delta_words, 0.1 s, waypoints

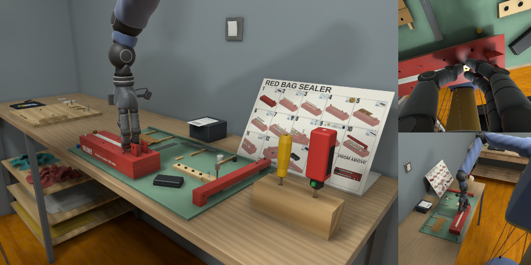R -225 311 888, -1 100 -1, 46 0 -89, 1, tips 0 -13 176, 15 10 178, -15 9 177. Camera 406, 0 30 95, 100 0 0

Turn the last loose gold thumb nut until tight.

R right 2 down 1 cw 35 close 1t500503499i500498499m500499500
